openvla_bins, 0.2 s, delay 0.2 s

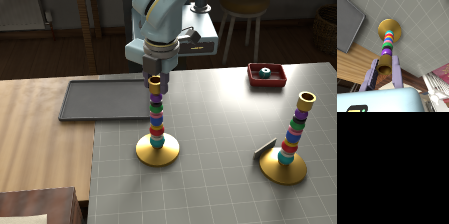R -14 -53 723, 0 74 67, 84 36 -40, 29. Camera 656, 0 -74 -67

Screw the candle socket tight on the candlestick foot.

124 129 127 129 190 186 2
